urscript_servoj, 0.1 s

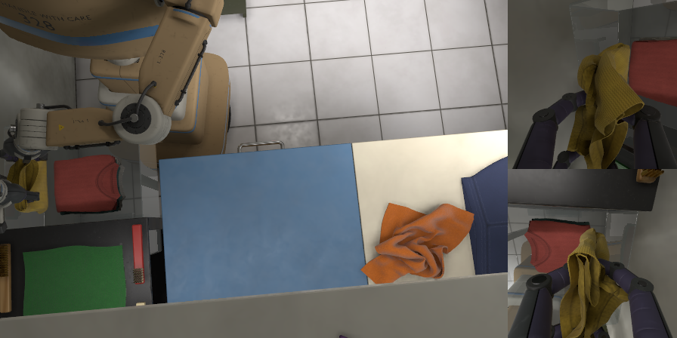R joints 109 2 -128 77 -63 20 -115, 464 -165 938, 7 -11 -99, 17 -98 12, 3, tips 0 -11 145, 0 9 145. L joints 81 -13 -92 76 -53 -17 89, 363 -183 938, 18 -55 -82, -8 82 -57, 2, tips 0 12 144, 0 -7 144. Torso joints 532. Base. Camera 474 405 1972, -12 -1 -99, -7 100 0
servoj([1.9066, 0.0359, -2.2323, 1.3493, -1.0944, 0.3488, -2.0133]) # right
rq_move(249) # right
set_thumb([0.000, -0.011, 0.145]) # right
set_index([0.000, 0.009, 0.145]) # right
servoj([1.4211, -0.2353, -1.5995, 1.3211, -0.9262, -0.3025, 1.5459]) # left
rq_move(251) # left
set_thumb([0.000, 0.012, 0.144]) # left
set_index([0.000, -0.007, 0.144]) # left
set_torso([0.532])
set_base([0.000, 0.000, 0.0000])

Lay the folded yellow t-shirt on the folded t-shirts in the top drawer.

servoj([1.8335, 0.0344, -2.2336, 1.3231, -1.0850, 0.2814, -2.0223]) # right
rq_move(255) # right
set_thumb([0.000, 0.007, 0.135]) # right
set_index([0.000, -0.017, 0.130]) # right
servoj([1.3562, -0.2306, -1.6562, 1.2898, -0.8324, -0.3257, 1.4782]) # left
rq_move(255) # left
set_thumb([0.000, -0.005, 0.136]) # left
set_index([0.000, 0.017, 0.131]) # left
